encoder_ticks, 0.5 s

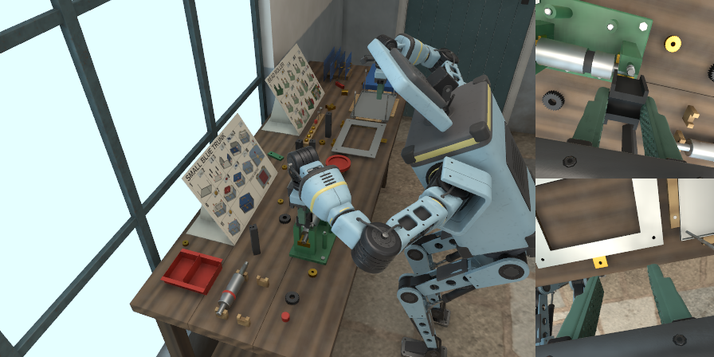R joints 146 80 -84 120 -71 112 42, 381 -400 204, 0 0 -100, 3 -100 0, 46. L joints 139 68 -87 108 102 -105 42, 465 375 172, 0 0 -100, 0 100 0, 32. Torso joints 316. Base. Camera 153 1275 1083, 33 -71 -62, -93 -37 -7
3709,2958,1093,3412,1238,3323,2528,46,3634,2821,1059,3277,3205,851,2525,32,316,0,0,2048

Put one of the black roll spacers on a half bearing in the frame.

3709,2959,1093,3412,1238,3323,2527,46,3621,2825,1056,3285,3197,864,2528,19,316,0,0,2048
